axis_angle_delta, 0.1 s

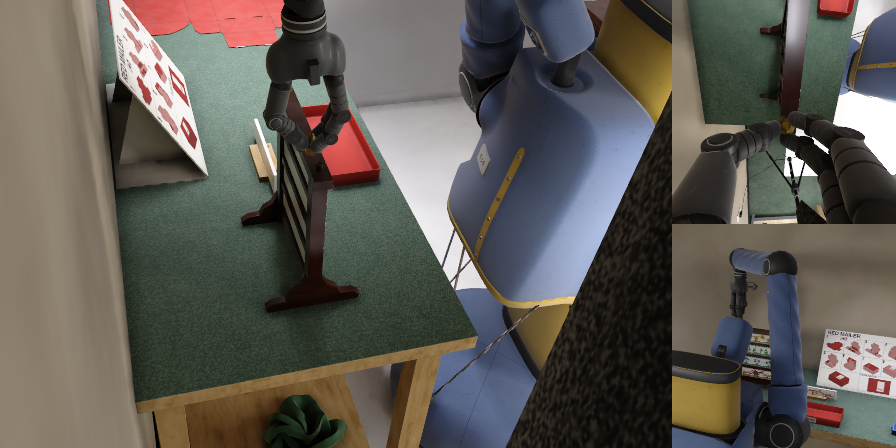R 610 217 363, -8 -1 -100, -100 -4 8, 2, tips 0 -14 176, 15 14 178, -15 5 177. Base. Camera 830 1099 1010, -22 -71 -67, -97 24 6

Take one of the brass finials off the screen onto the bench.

position: 3.0 -2.8 -0.5; gripper: 0.0; thumb: 0.0 0.4 -0.1; index: 0.0 -0.6 -0.2; middle: 0.0 0.2 0.1
base: 0.0 0.0 0.0
